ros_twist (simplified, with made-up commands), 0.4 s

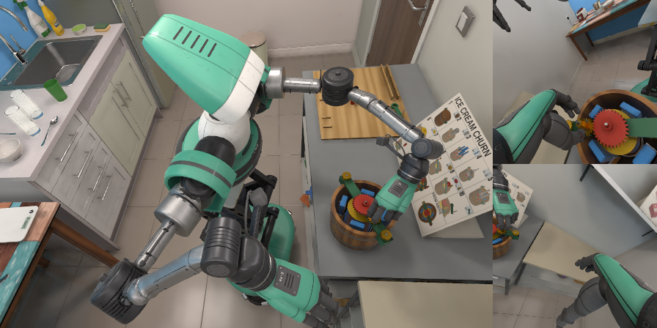R 348 -414 430, 0 0 -100, 100 -1 0, 96, tips 15 -12 123, 21 106 124, 4 106 125, -13 107 122, -28 104 102. L 514 -81 211, -2 -3 -100, 45 89 -3, 29, tips 15 -25 124, 24 -69 126, 6 -69 125, -10 -40 66, -22 -40 59. Base. Camera 368 -540 1004, -29 53 -80, 94 32 -13

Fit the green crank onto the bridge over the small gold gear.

right_twist: {linear: {x: 0.000, y: 0.000, z: 0.000}, angular: {x: 0.00, y: 0.00, z: 0.00}}
right_gripper: {position: 0.096}
right_thumb: {thumb_x: 0.000, thumb_y: 0.000, thumb_z: 0.000}
right_index: {index_x: 0.000, index_y: 0.000, index_z: 0.000}
right_middle: {middle_x: 0.000, middle_y: 0.000, middle_z: 0.000}
right_ring: {ring_x: 0.000, ring_y: 0.000, ring_z: 0.000}
right_little: {little_x: 0.000, little_y: 0.000, little_z: 0.000}
left_twist: {linear: {x: 0.000, y: 0.000, z: 0.103}, angular: {x: 0.00, y: 0.00, z: 0.00}}
left_gripper: {position: 0.030}
left_thumb: {thumb_x: 0.000, thumb_y: 0.000, thumb_z: 0.000}
left_index: {index_x: 0.000, index_y: 0.000, index_z: 0.000}
left_middle: {middle_x: 0.000, middle_y: 0.000, middle_z: 0.000}
left_ring: {ring_x: 0.000, ring_y: 0.000, ring_z: 0.000}
left_little: {little_x: 0.000, little_y: 0.000, little_z: 0.000}
cmd_vel: {linear: {x: 0.000, y: 0.000}, angular: {z: 0.000}}
